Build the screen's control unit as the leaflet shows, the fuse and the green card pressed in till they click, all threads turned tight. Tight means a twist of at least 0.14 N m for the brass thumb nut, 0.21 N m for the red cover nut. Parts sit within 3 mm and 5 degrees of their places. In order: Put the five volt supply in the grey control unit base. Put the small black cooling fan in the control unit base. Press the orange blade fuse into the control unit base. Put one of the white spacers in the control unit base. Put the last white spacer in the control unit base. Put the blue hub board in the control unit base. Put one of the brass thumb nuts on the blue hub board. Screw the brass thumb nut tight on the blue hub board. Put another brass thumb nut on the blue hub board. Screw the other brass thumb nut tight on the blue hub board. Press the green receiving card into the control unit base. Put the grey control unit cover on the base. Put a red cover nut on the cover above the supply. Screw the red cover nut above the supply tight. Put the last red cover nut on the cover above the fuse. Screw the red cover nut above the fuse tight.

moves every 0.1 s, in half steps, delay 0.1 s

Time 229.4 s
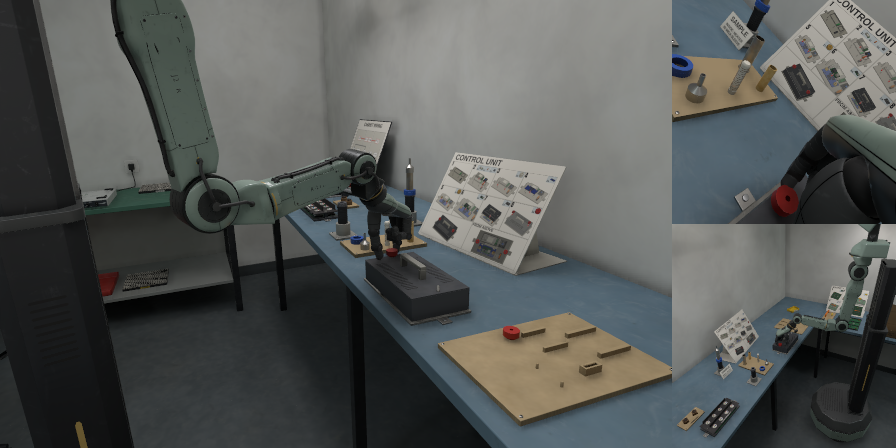C515 R530590513500600500573500569025t519528649i519591650m508553590r487548580e441537439

R498500463i501491499
R484500467i501491499
R474502479i501492499
R472500499i500495500
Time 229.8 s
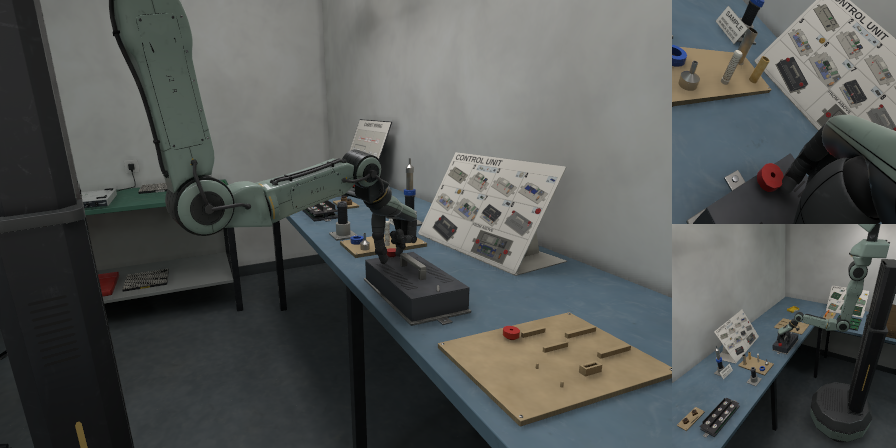C515 R530590505500600500573500568021t519528649i520584650m508553590r487548580e436538436

R474502517
R476502529i499501501
R478502539i499505501
R487502543i498509501
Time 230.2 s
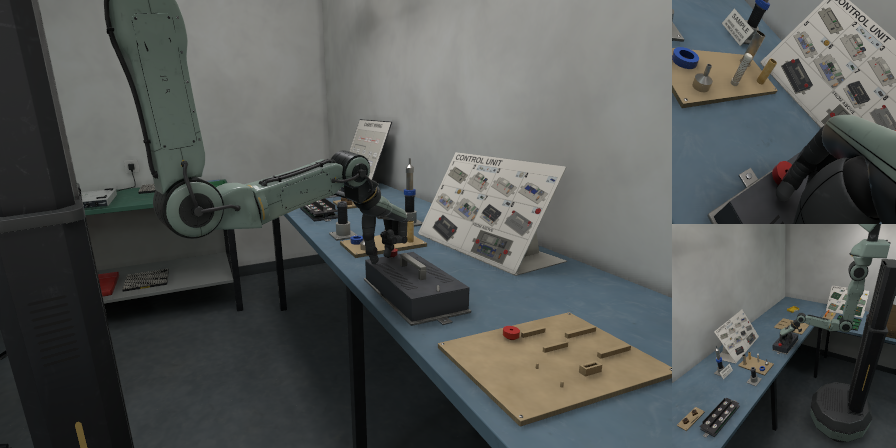C515 R525590507500600500573500568017t519528649i521575649m508553590r487548580e435538435

R501502540i498511501
R517502532i498511501
R525500517i499507501
R527498499i500501500
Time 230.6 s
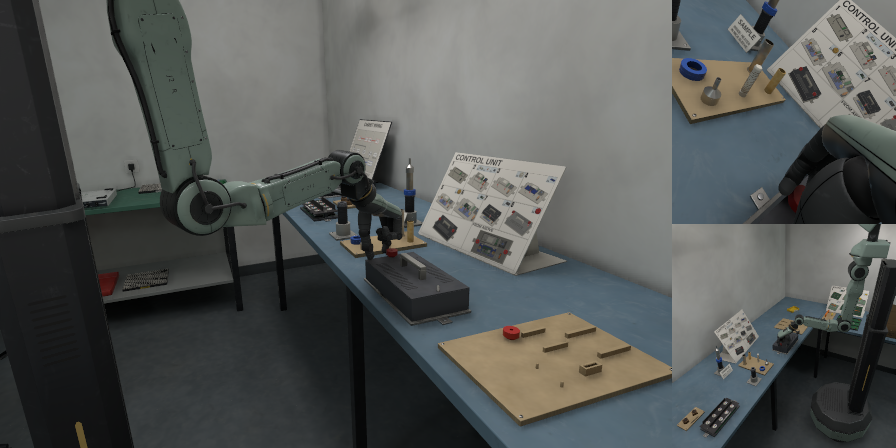C515 R524591515500600500573500569022t519528649i520585650m508553590r487548580e438538438

R523500481i500498500
R522500471
R520500466i500496499
R512500462i500493499
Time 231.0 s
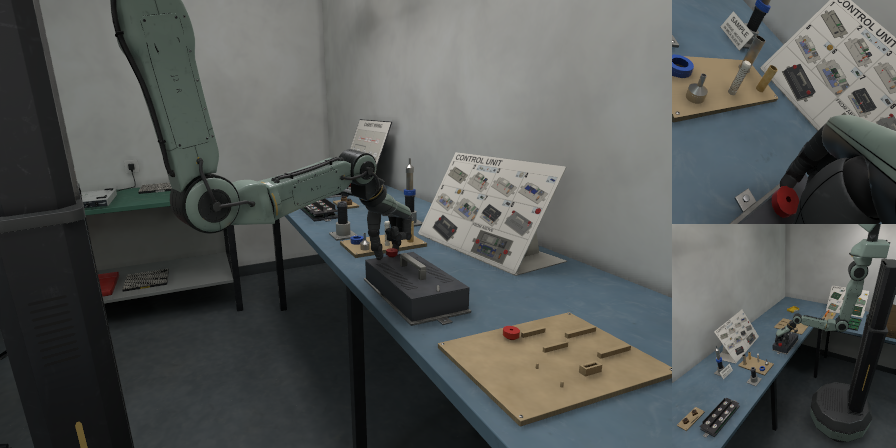C515 R530590513500600500573500569025t519528649i519590651m508553590r487548580e441537439

R499502460i500491499
R484500467i501491499
R475500481i501493499
R472500499
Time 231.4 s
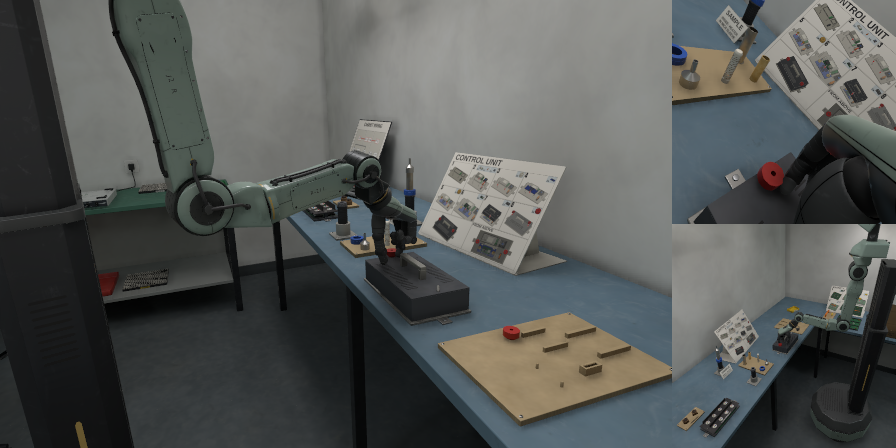C515 R529590505500600500573500568021t519528649i520583650m508553590r487548580e436538436

R474502517
R477502531i499501500
R478502539i499505501
R486502541i498510502
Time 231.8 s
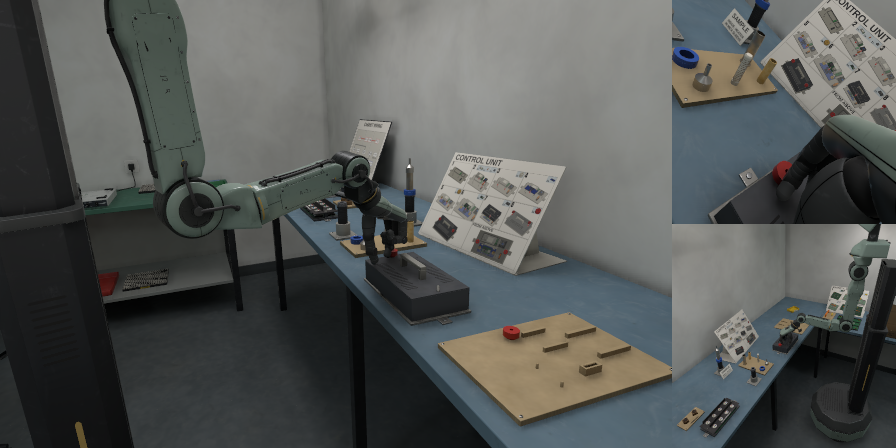C515 R524590508500600500573500568017t519528649i521575648m508553590r487548580e435538435

R502502542i498511502
R516502533i498511502
R525500517i499507501
R527498499i500501500
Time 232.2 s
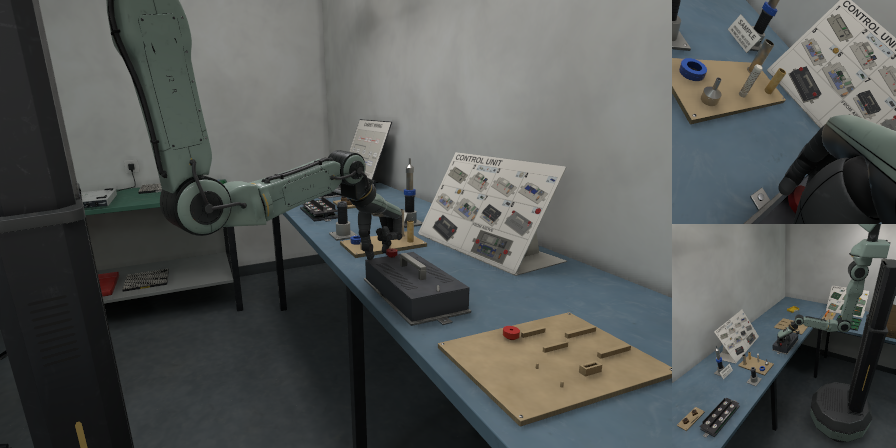C515 R524591515500600500573500569022t519528649i520585650m508553590r487548580e438538438

R525500481i500498499
R522500471
R520500466i500495499
R512500462i500493499
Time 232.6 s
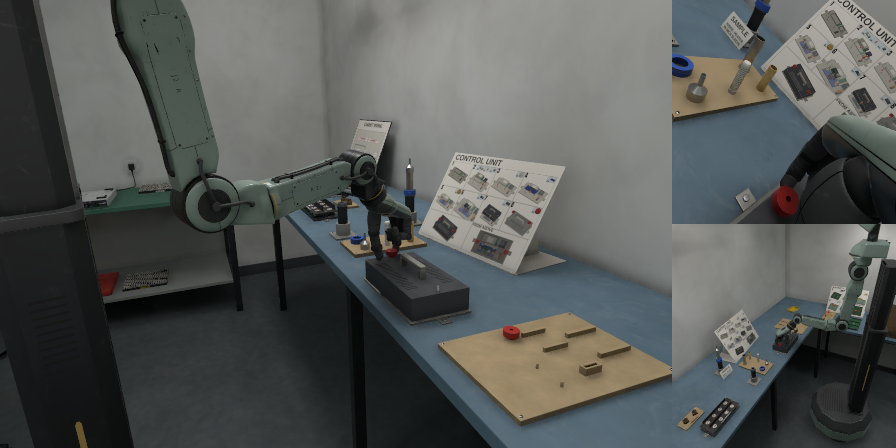C515 R530590512500600500573500569025t519528649i519591650m508553590r487548580e441537439

R499502460i501491499
R484502467i501491499
R475500481i501493500
R472500499
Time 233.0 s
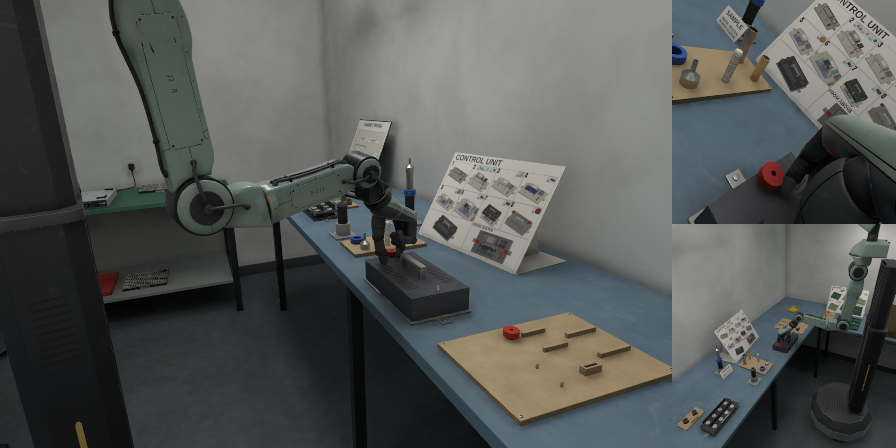C515 R530591505500600500573500569022t519528649i520584650m508553590r487548580e438538436

R474502517
R479502526i500501500
Ri499505501
Ri498509501
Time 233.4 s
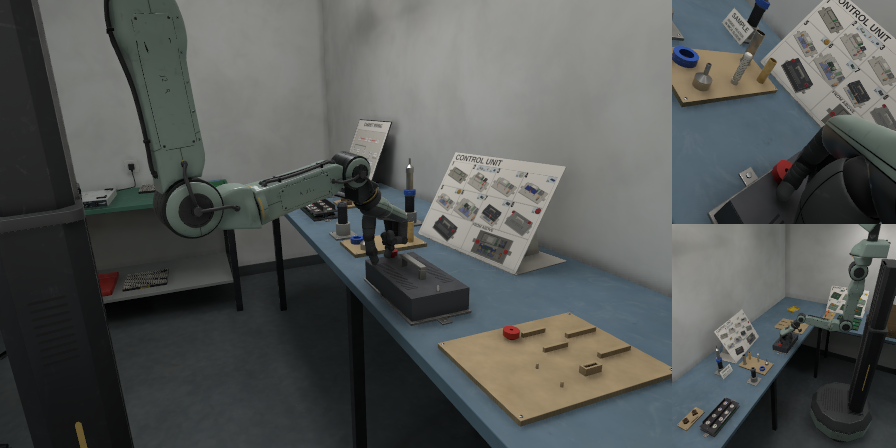C515 R525590506500600500573500568017t519528649i521575649m508553590r487548580e435538435

Ri498511502
Ri498513502
Ri498515502
R500502513i497516502
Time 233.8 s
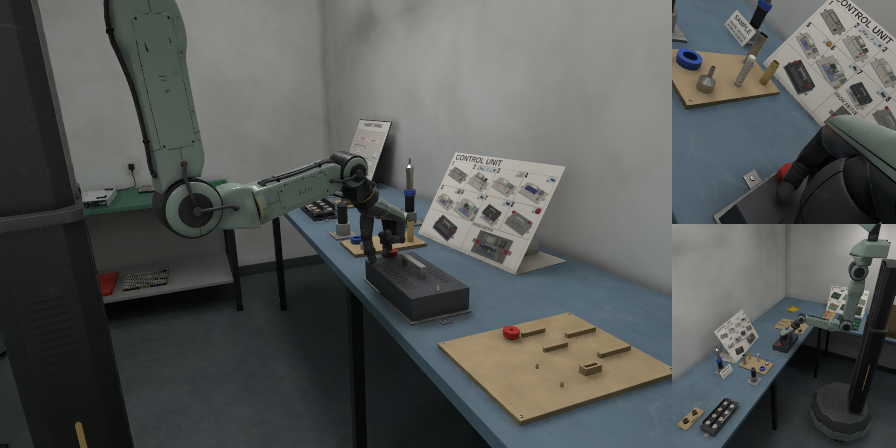C515 R524590507500600500573500568017t519528649i521576649m508553590r487548580e434538435

R492502526i497517502
R496502537i497519502
R508504542i497519501
R522502533i498517500
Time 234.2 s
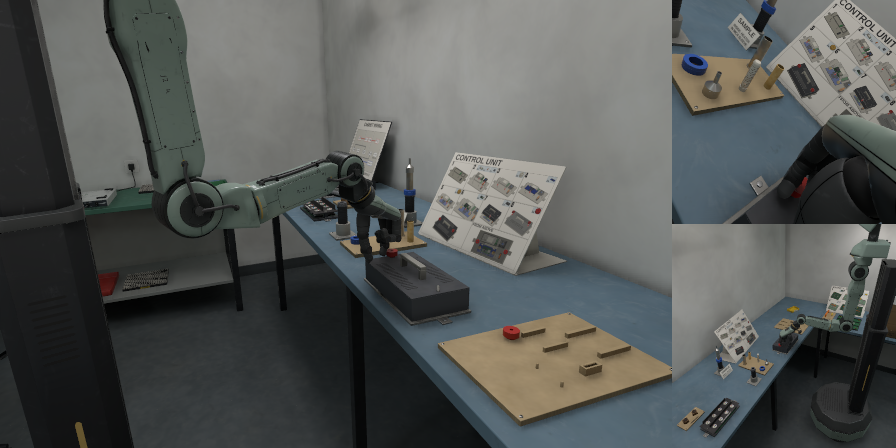C515 R522590511500600500573500569020t519528649i520581650m508553590r487548580e435538435

R527500518
R527498499i501494500
R523498480i501489500
R519500470i501489500
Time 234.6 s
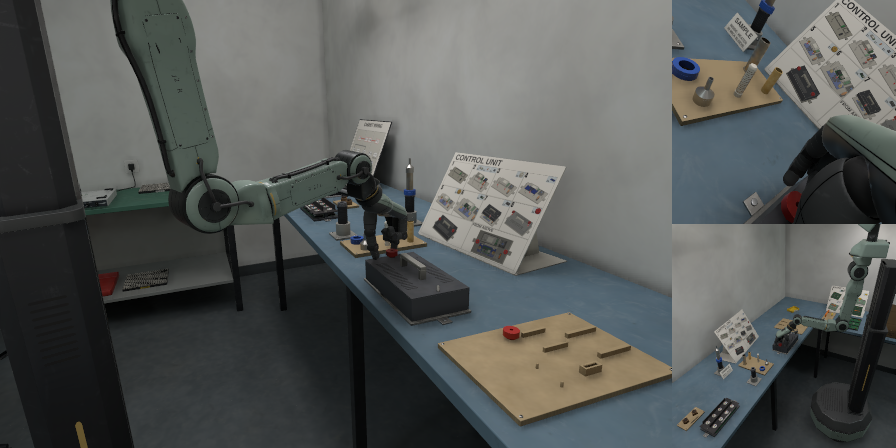C515 R528591515500600500573500569026t519528649i519594650m508553590r487548580e440537439

R519500468i501493500
R513502464i501491499
R498502463i501490499
R483502470i501490499
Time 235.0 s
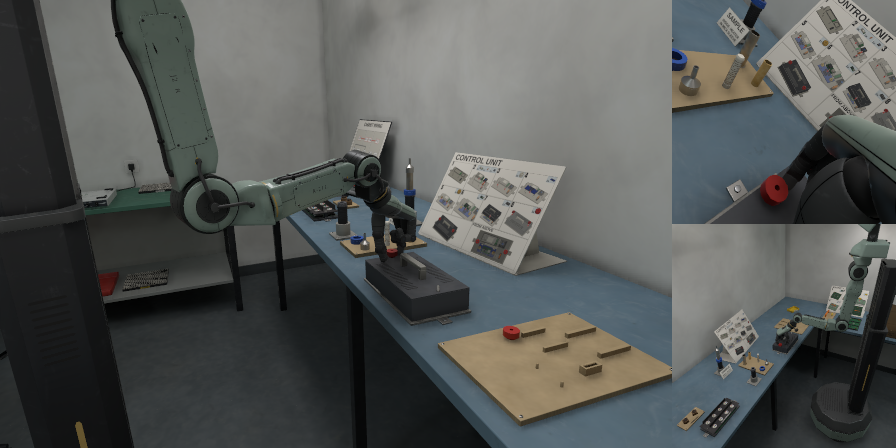C515 R532591509500600500573500569025t519528649i519590651m508553590r487548580e440538438

R475500481
R473500501
R473500520
R476502534i500502500
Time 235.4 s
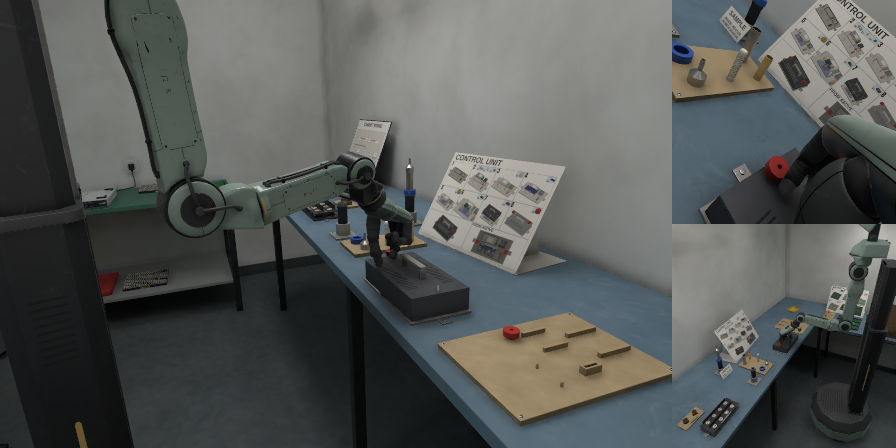C515 R527591504500600500573500568019t519528649i520580649m508553590r487548580e435538435

R478502539i499506501
R489504542i498510502
R504502541i498512502
R519502531i498512501
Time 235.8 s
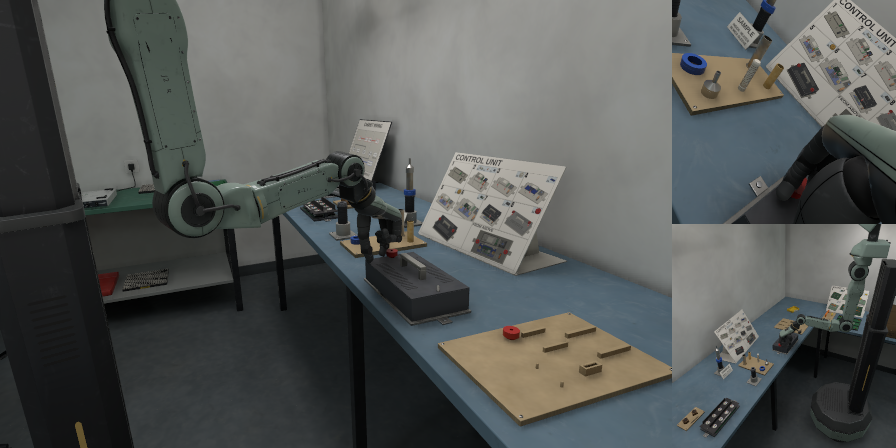C515 R522591511500600500573500568018t519528649i521577649m508553590r487548580e435538435

R525500517i499505500
R527498497i500499500
R523498480
R521500469
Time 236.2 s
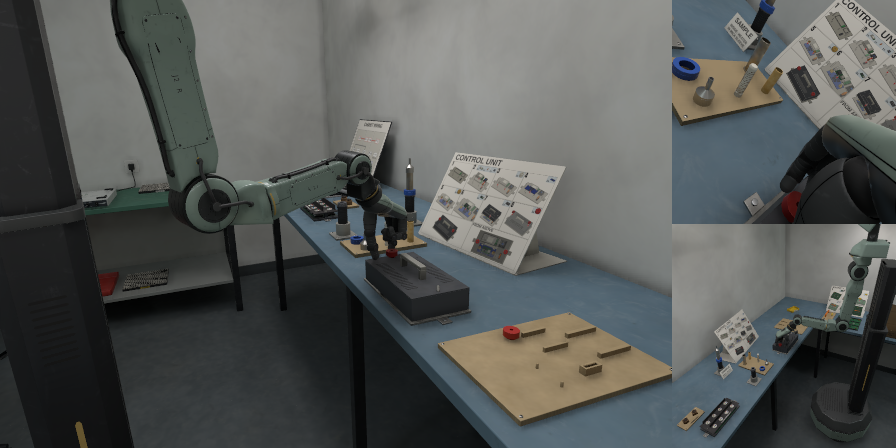C515 R527591515500600500573500569023t519528649i519587650m508553590r487548580e440537439

R522502465i500495499
R512502462i500493499
R495500461i501491499
R483500468
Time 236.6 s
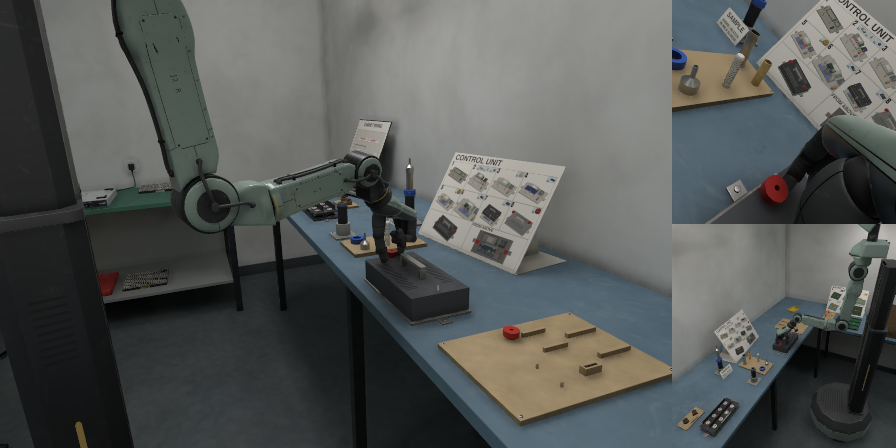C515 R532591509500600500573500569024t519528649i519589650m508553590r487548580e440538438

R475500481i501493499
R473502501
R473502520i500498499
R476502534i499502500
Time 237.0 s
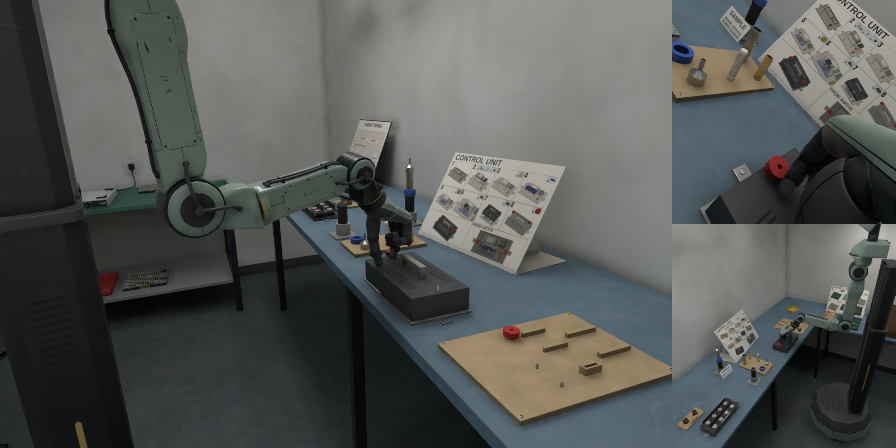C515 R526591505500600500573500568019t519528649i521578649m508553590r487548580e435538435

R478502539i499506501
R489502542i498510502
R504504541i498511502
R519502531i498511502
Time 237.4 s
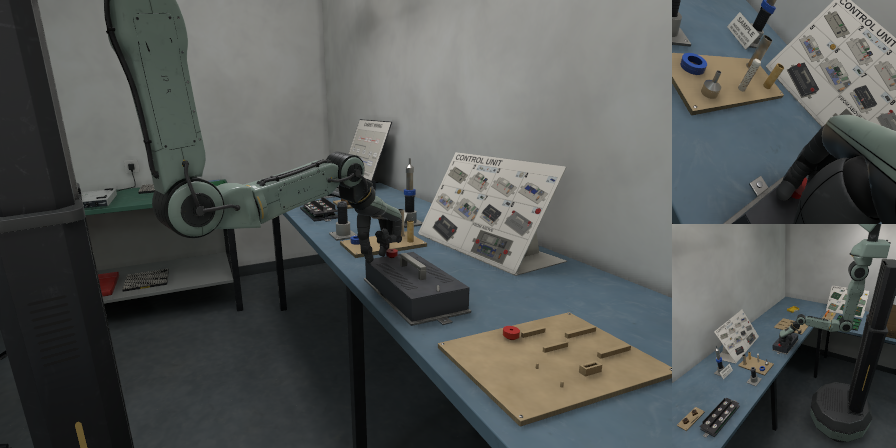C515 R522591511500600500573500568018t519528649i521577649m508553590r487548580e435538435

R526500514
R527498497i500501500
R523498480i500498500
R521500469i500497499
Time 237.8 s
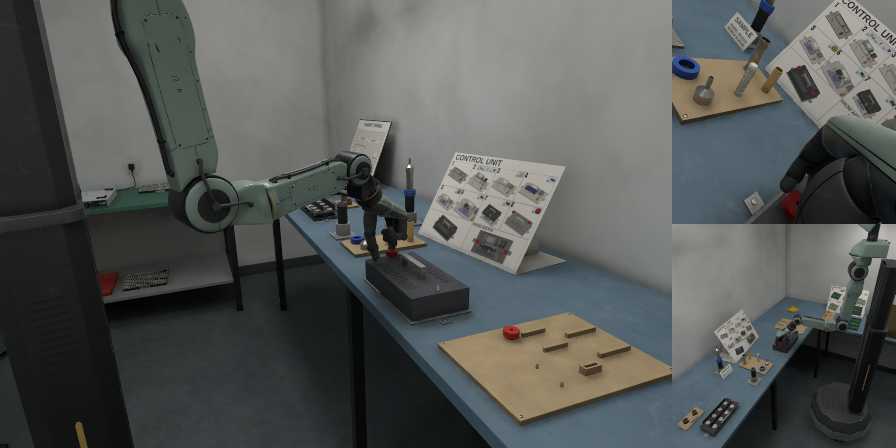C515 R527591515500600500573500569023t519528649i519588650m508553590r487548580e440537439

R520502466i500495499
R512502462i500492499
R497500461i501491499
R488500470i501491499
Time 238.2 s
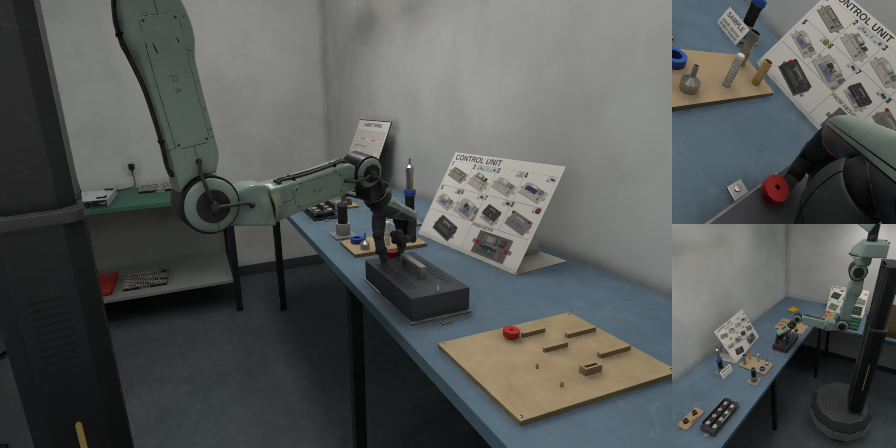C515 R532591509500600500573500569024t519528649i519590650m508553590r487548580e440538438

hold
R497500499
hold
hold
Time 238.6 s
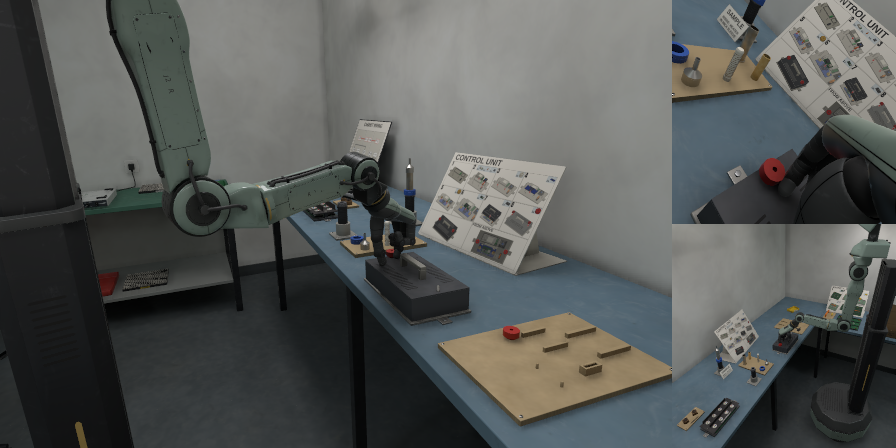C515 R530591505500600500573500568020t519528649i520582649m508553590r487548580e438538436

R489500498i500501500
R478498497
R472500510i499502501
R473502526
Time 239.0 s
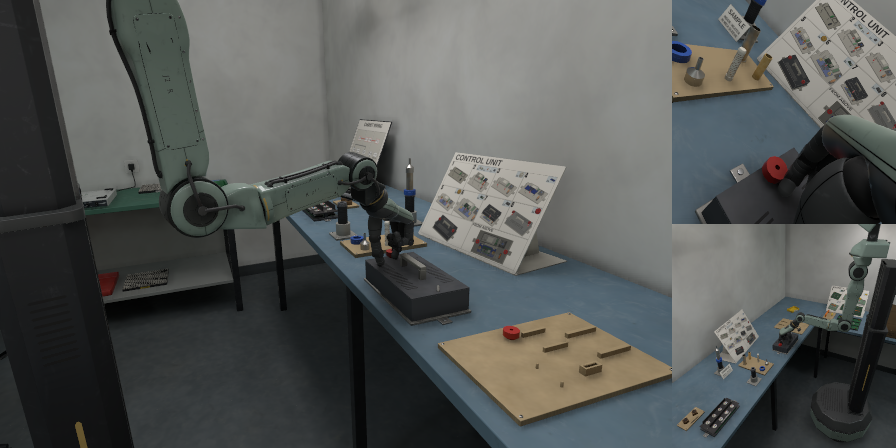C515 R527591504500600500573500568020t519528649i520581649m508553590r487548580e435538435

R475502538i499505501
R483504542i498510501
R498504543i498512502
R511502538i498513502
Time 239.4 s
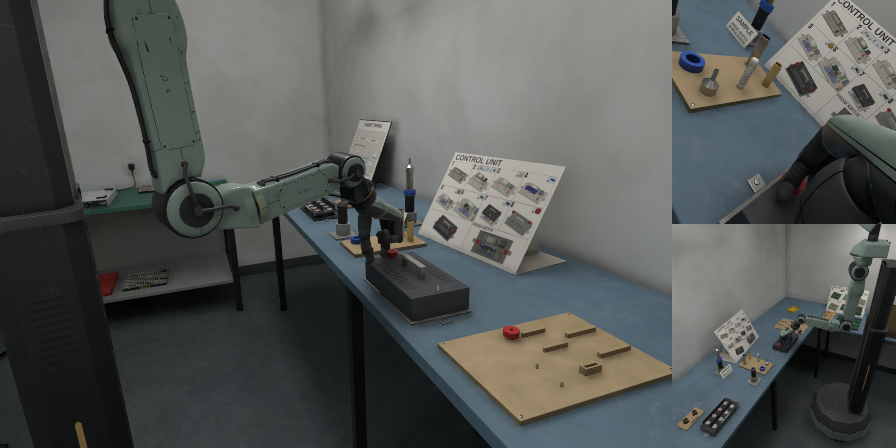C515 R522591511500600500573500568018t519528649i521578649m508553590r487548580e436538436

R523500524i498511501
R528500507i499504500
R525500487i500497499
R522500473i501495499
